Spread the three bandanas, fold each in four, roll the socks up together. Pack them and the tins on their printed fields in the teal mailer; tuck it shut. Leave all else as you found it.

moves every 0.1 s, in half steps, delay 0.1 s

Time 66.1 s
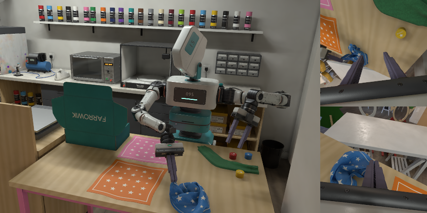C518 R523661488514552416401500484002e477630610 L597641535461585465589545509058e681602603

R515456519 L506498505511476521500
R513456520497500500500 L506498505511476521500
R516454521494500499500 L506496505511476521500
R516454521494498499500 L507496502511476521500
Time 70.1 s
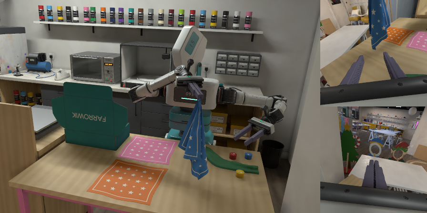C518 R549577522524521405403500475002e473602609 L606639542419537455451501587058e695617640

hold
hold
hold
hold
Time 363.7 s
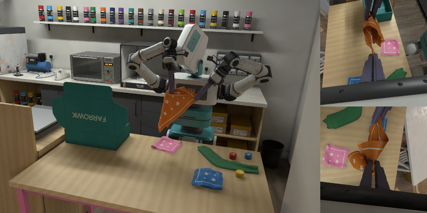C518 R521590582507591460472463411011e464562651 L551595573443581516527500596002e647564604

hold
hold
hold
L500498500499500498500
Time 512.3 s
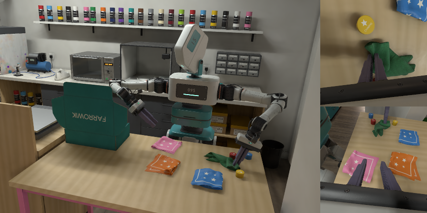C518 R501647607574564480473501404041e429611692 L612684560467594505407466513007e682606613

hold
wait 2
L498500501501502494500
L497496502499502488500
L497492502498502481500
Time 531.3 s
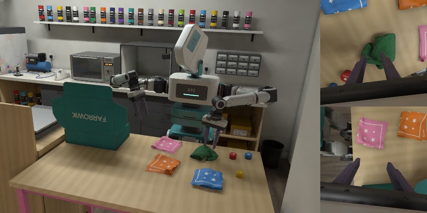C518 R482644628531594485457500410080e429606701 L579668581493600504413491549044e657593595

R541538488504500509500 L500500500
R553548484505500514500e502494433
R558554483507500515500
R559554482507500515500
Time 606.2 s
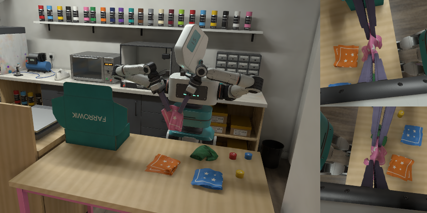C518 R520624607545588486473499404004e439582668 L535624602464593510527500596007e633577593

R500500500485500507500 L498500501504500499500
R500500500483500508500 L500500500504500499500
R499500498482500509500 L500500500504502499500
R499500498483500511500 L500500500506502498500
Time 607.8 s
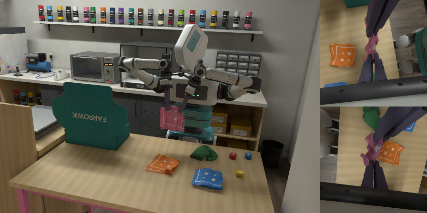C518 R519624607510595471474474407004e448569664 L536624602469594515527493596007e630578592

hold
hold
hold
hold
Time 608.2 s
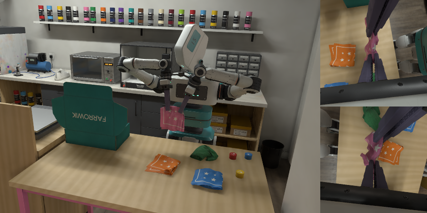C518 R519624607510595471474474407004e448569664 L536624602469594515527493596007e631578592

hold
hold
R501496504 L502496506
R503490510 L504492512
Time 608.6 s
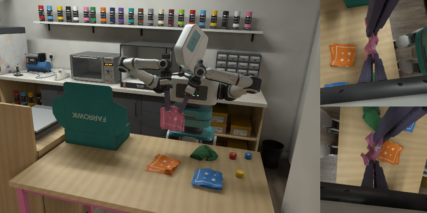C518 R519624607510595471474474407004e448569664 L536624602469594515527493596007e631578592

R503484518 L505486516
R504482522 L507482520502498499500
R505482524 L507480522
R506482521 L507482522e507482510
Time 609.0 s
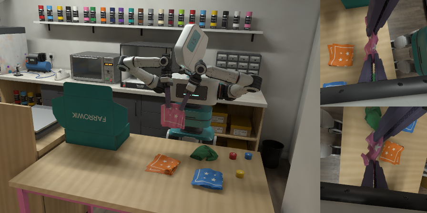C518 R520620611510595471474474407004e448567666 L538621606469594516526493596007e631576593

R505486519 L506486518
R503490513 L505490514
R500494507 L503494508
hold
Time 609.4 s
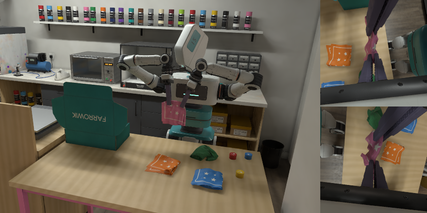C518 R521618614510595471474474407004e448566668 L539618610469594516527493596007e632573595

R500500500
hold
hold
B498500502
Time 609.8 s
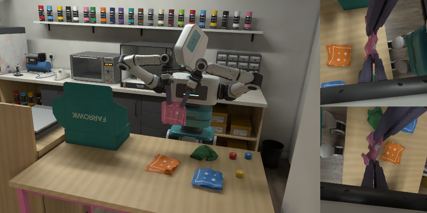C518 R521617615510595471474474407004e448566668 L539617610469594516527493596007e633573595

B493500509
B486500520
B478499531
R503498500 B471499540
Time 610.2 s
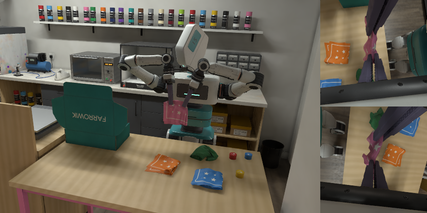C518 R525618617511595472478475406004e449566667 L543618612468594515523492597007e636573600

B465499548
B459498556
R501500502 B454497564
R500500503497498500500 L501498502 B450497569
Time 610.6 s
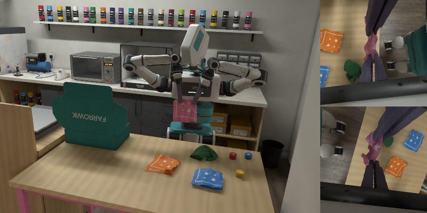C518 R541618627516595474493475404004e457566665 L559618626466594510507492599007e652573625

R501500502 B447496573
B445496576
B444496578
B444496579
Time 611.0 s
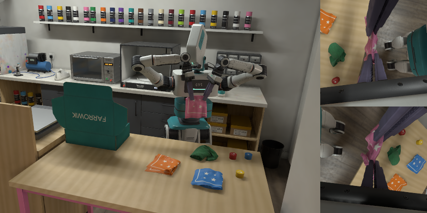C518 R560618646522595477516474405004e470566664 L579617649465594501484493598007e668573669

B445496577
B447496574
B450496571
B453497566
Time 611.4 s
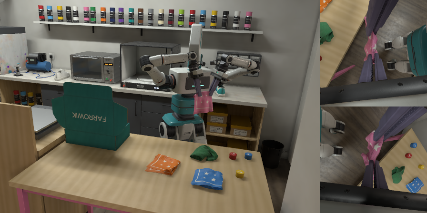C518 R575618670526595483538473411004e483566666 L592617677466594493462493592007e675573717

B458498559
B463498551
R499500498 B469499542
B476499533
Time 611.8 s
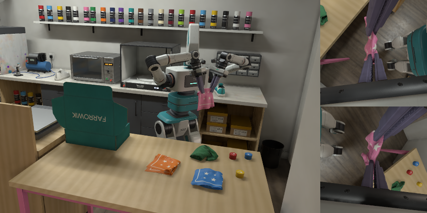C518 R582618689529595488553473419004e493566670 L598617699467594487446493584007e672573756

R499500498 L499502498 B483500524
B491500514
B497500504
L500500497 B500500496
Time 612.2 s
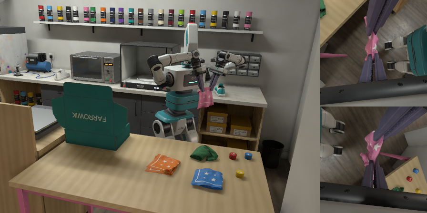C518 R584617696530595489558473423004e496566672 L599617707468594485441493580006e668573771

B501500490
B500500485
B500500480
R497500500501502502500 B500500475
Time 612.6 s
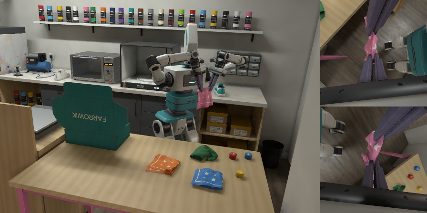C518 R581618695529595488555473421004e493566673 L596617705468594487444493582006e668573768

L499500498 B500500469
R500500500500500500500 B499500464
B499500459
B500500455
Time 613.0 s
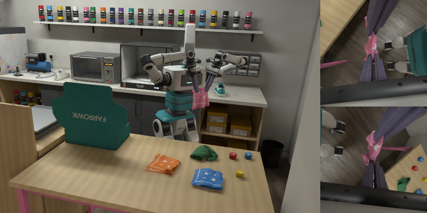C518 R572618692527595486546474415004e484566679 L588617701467594490452493588007e666573757

R499500498 B500500451
B500500446
B500500442
L498500501 B500500438
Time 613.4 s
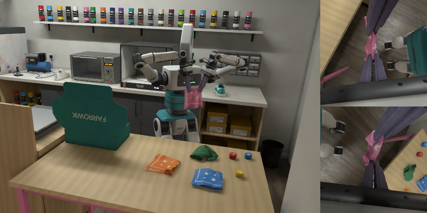C518 R557618690525595482532474409004e469566690 L575617696466594495467493594007e661573740

B500500434
B500500431
B500500428
B500500426
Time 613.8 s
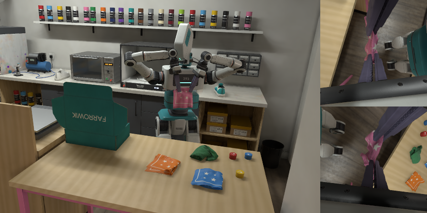C518 R539618691521595477513474404004e453566709 L557617694465594502487493599007e651573719

B500500423
B500500421
B500500419
B500500418
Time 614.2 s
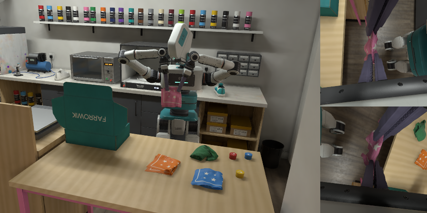C518 R518618697515595473490474404004e439566734 L537617695467594511511492599007e634573698

B500500417
B500500416
B500500415
L498500501 B500500415
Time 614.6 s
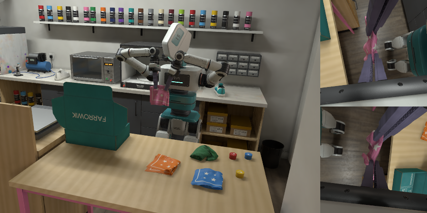C518 R498618708507595470465474410004e431566765 L515617702471594519536492593006e610573679

B500500416
L500500500 B500500417
B500500418
B500500419
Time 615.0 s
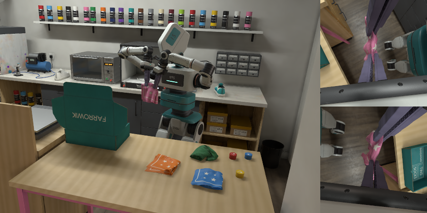C518 R481618725499595469443474422004e431566797 L496618714477594526559492581006e582573668

B500500420
B500500422
B500500425
B500500428
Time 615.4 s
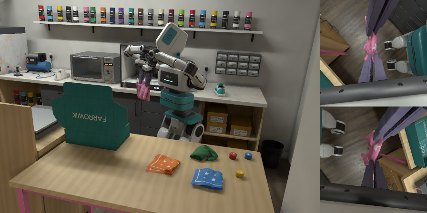C518 R470618744492595470426474438004e439566826 L482618730484594531577492564006e553573664

B500500431
B500500434
B500500438
L500500500500500500490 B500500441
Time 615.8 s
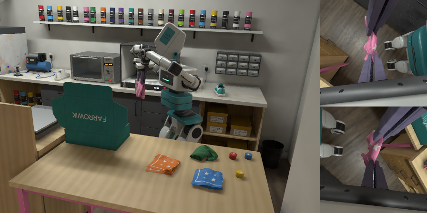C518 R464618762486595472415474455004e451566849 L472618745490594533588493546006e528573666

B500500445
B500500450
B500500455
L500500497 B500500459
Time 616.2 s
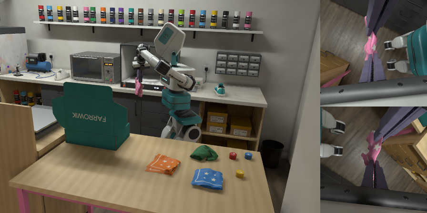C518 R462618777481595475408474469004e464566865 L468618759496594534595492531004e509573672

B500500463
B500500468
B500500474
B500500479
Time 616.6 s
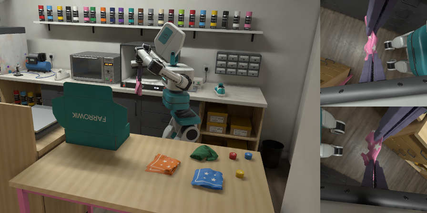C518 R462618786479595477406474480004e475566875 L466618768500594535597492521004e497573678

B500500485
R500500497 B500500490
hold
B502500502
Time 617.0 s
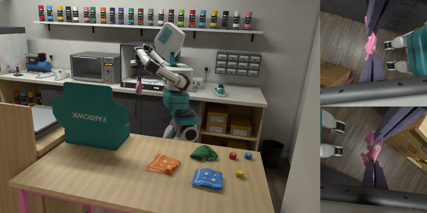C518 R462618790478595478405474483004e480566879 L466618772501594535598492517004e492573681

B506500509
L499500498 B512500518
B518501528
B524501536
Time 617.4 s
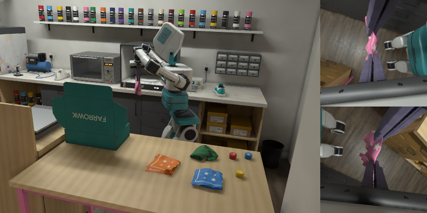C518 R459617786478595478406474480004e474566876 L463617768500594535598493521004e492573678

B529501544
R499500498 L499500498 B534501551
B538502557
L500500497500498500500 B542503563
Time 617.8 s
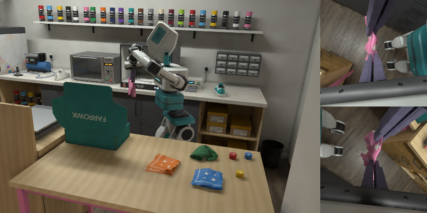C518 R446617769482595475409474467004e450566862 L452617752495594534594493534004e494573669

B545503569
B548503573
B550503576
B551504578
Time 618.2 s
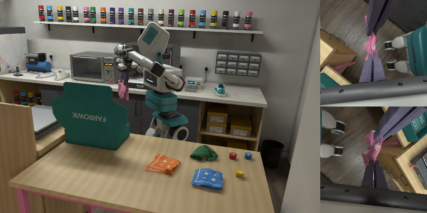C518 R431617741488595471419474448004e416566834 L441617725487594532584493554004e500573654

B552504580
B553504581
B552504580
B551504578
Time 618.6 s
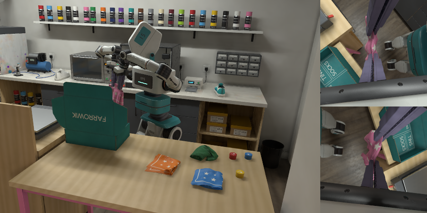C518 R422618706495595469434474429004e385566793 L435617693480594528568493573004e510573638

B550504575
B547503572
B544503568
L501500502 B541502563
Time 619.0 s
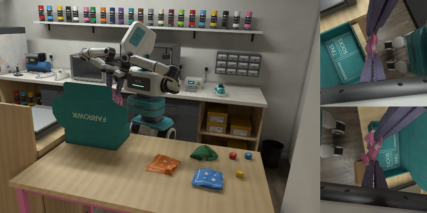C518 R421618672502595469452474416004e366566747 L438618663474594523549493587004e523573626

B537502556
B533501550
B528501543
B522501534
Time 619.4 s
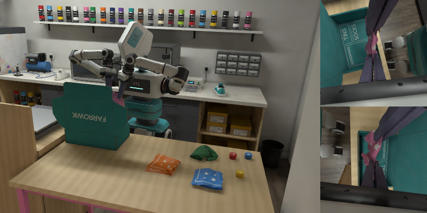C518 R426618648507595470467474409004e358566710 L444618641470594518534493594004e535573619

B517501526
B512500518
R498500501 L497500502 B506500509
hold
